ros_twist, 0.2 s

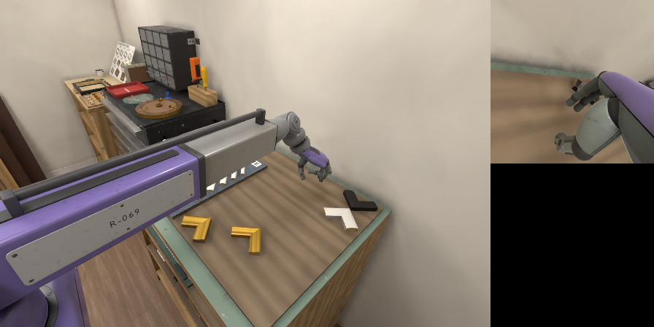R 839 61 79, 0 -1 -100, 76 -65 0, 44, tips 15 18 122, 23 77 123, 6 77 123, -8 32 78, -19 33 70. Base. Camera 244 -320 590, 51 65 -57, 79 -61 1

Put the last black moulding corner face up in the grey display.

twist: {linear: {x: 0.168, y: -0.230, z: -0.004}, angular: {x: 0.00, y: 0.00, z: 0.00}}
gripper: {position: 0.044}
thumb: {thumb_x: 0.000, thumb_y: 0.000, thumb_z: 0.000}
index: {index_x: 0.000, index_y: 0.000, index_z: 0.000}
middle: {middle_x: 0.000, middle_y: 0.000, middle_z: 0.000}
ring: {ring_x: 0.000, ring_y: 0.000, ring_z: 0.000}
little: {little_x: 0.000, little_y: 0.000, little_z: 0.000}
cmd_vel: {linear: {x: 0.000, y: 0.000}, angular: {z: 0.00}}
